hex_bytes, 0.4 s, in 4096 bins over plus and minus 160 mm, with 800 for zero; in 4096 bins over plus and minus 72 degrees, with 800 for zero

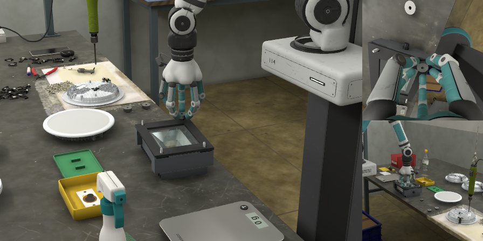R 3 618 1515, 0 100 0, 96 0 -27, 34, tips 0 -25 147, 24 -8 147, 15 20 147, -15 20 147, -24 -8 146. Camera 716, 0 39 92, 100 0 0

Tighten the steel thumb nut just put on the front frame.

8067FE84B800800800CDC80082A8007DF8088007E57E580080D7EC800814807800
